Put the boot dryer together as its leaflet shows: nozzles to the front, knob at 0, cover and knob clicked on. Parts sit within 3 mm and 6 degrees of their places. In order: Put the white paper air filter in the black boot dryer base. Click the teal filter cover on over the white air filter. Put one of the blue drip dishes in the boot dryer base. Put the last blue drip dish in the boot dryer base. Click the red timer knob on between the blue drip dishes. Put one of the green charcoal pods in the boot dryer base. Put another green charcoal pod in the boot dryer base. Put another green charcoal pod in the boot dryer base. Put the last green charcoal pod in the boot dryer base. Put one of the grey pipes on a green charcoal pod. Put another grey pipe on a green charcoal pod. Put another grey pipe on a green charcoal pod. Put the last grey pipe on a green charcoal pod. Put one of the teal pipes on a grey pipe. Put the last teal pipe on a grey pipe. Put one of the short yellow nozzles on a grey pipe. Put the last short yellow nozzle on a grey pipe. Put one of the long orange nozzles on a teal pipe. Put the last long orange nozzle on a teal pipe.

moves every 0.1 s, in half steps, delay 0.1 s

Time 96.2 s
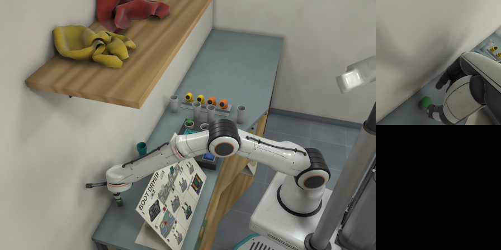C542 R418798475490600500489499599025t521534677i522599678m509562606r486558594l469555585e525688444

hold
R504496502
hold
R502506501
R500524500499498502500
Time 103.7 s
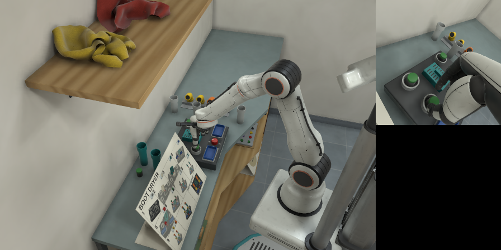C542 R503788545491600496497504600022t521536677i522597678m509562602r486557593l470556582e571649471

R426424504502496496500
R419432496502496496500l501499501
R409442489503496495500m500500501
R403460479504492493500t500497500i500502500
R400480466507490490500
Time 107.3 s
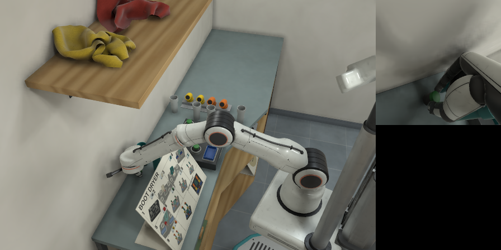C542 R435808516516598516471489595011t521542677i522587678m509562605r486557593l470555584e524691460

Rm500500495r500500496l501501496
R504496500t502520494i503481494m500500495r500500496l501501496
R505480498r500500496
R507458495m500500496r500501496l500501497
R512430490500502500500m500500496r500501496l500501497
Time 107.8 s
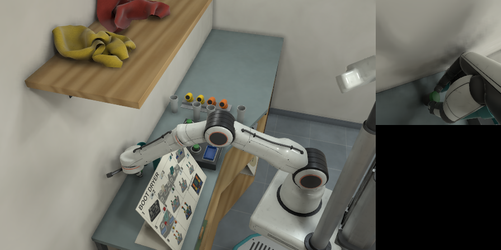C542 R436807516516597516471489595010t521543676i522586678m509562597r486557587l470556578e525690460

R520412488
R524400488t503520495m500500496r499501496l500501497
R529396492
R536396501m500501497r499502498l500501498
R544402512499502497500
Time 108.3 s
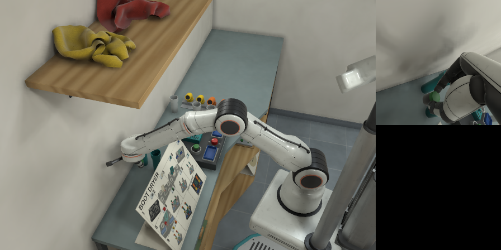C542 R441782513515598516472489595010t521543677i522587678m510562591r486558581l469558573e537671457

R556424531m500502498r500502499l500501500
R565446552
R569474570500502500500
R573492581500502500500
R575502582501502498500
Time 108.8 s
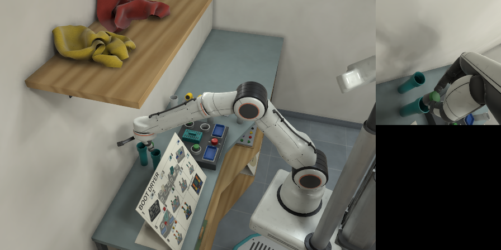C542 R457767525515598516473489596011t522543677i522587678m510564589r486560580l469559572e550659461

R574502579501502498500
R574500579
R576500578500502500500
R576502576
R577506577
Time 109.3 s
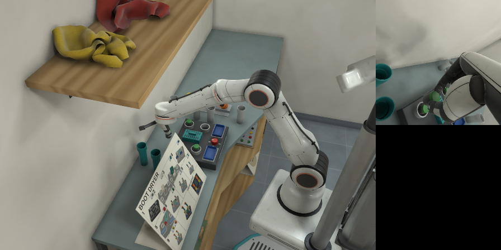C542 R476768547516598515474490596011t522543677i522587678m510564589r486560580l469559572e560654468

R578514575503502499500
R578522570
R578528568502504501500
R577530565502504501500
R578536563502504501500
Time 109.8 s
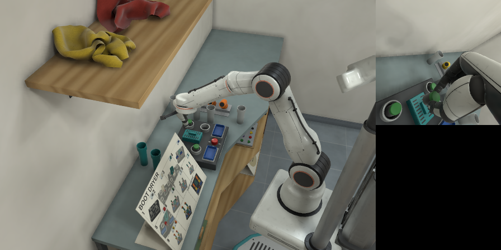C542 R497774566516598514476490597011t522543677i522587678m510564589r486560580l469559572e566653476

R577540560503504499500
R570540557503504499500
R566540550503504499500
R552532539502504501500
R534520525
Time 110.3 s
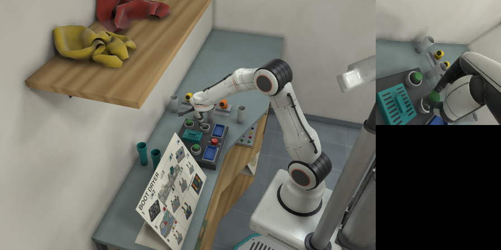C542 R516785581517598514479490597011t522543677i522587678m510564589r486560580l469559572e569656485

R516508513
hold
hold
hold
hold
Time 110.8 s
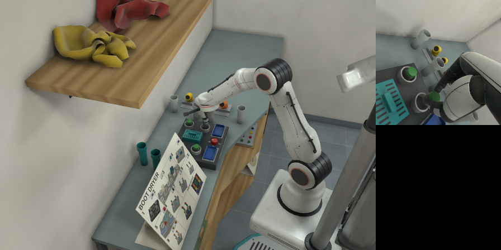C542 R519787584517598514480489597011t522543677i522587678m510564589r486560580l469559572e569657486

hold
R501506498498500499500
R501514498496500500500
R503518499
R503516499497500501500
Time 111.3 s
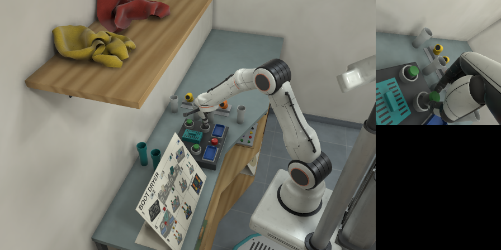C542 R519790584517598512480491598011t522543677i522587678m510564589r486560580l469559572e568658488

R503516499
R501518498
R501522498
R501520498
R503512499
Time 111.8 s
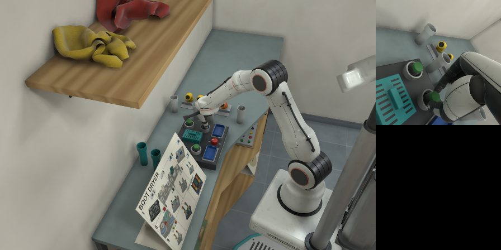C542 R519796584517598512480492598011t522543677i522587678m510564589r486560580l469559572e566661490

hold
R501498498
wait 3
Rt501510498i501491498
Rt499500500i500499500
Rt500499500i500501500
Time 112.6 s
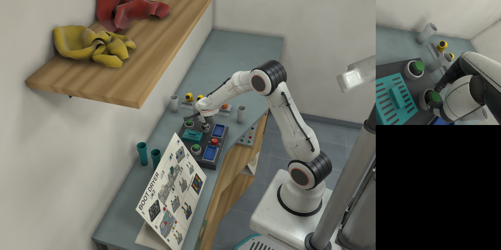C542 R519796584517598512480492598013t521541677i522588679m510564589r486560580l469559572e566661490

Rt500499500i500501500
Rt501498500i500502500
Rt501498500i500502500
Rt500495499i499507499m500497504r500499502l501497503
Rt500497499m500499505r500497509l500498504
Rt500499500i500504500m499499511r500498508l501498508
Rm499501507r500499504l501499506
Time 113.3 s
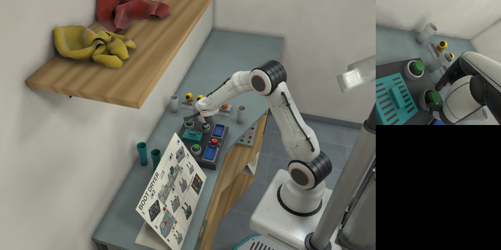C542 R519796584517598512480492598021t521536676i521596678m510563593r486558586l469557576e566661490

R501486498t500499500i500501500m500500503r500500503l501500502
R501468498499500502500t500499500m500500503r500500503l500500502
R488448496496500507500m500500503r500500503l500500502
R467432494492500511500m500500503r500500503l500500502
R446432492488500514500m500500503r500500503l501500502
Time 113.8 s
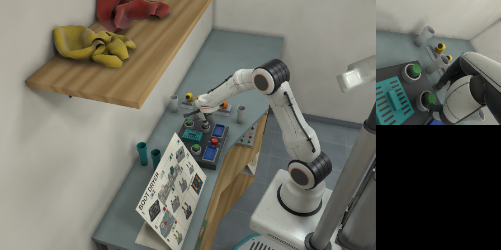C542 R517788583514599510480493598023t521536676i521598678m509562601r486557591l469556582e569657486

R429442490487500516500m500500503
R431456489490498515500m500500503l501499501
R451470490492498511500l500499501
R471482494494500508500
hold
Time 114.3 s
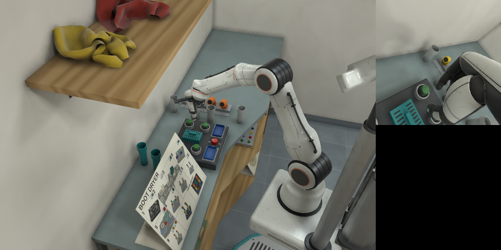C542 R501777581503600502480499598023t521536677i521598678m509562605r486557594l470555584e569656484

hold
hold
hold
B501497500
B503489500
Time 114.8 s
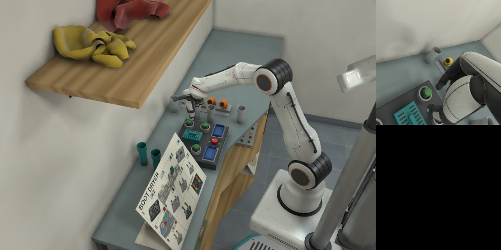C542 R500776581501600500480500598023t521536677i521598678m509562605r486557594l469555585e569656485

B506477500
B509465500
B512455499
B515447499
B516443499
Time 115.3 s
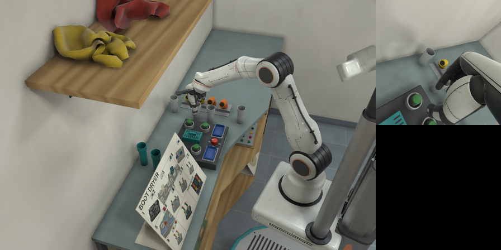C542 R505776598501600500480500598023t521536677i521598678m509562605r486557594l469555585e575656505

B517438500
B517437499
B516440499
B515444499
B513450500
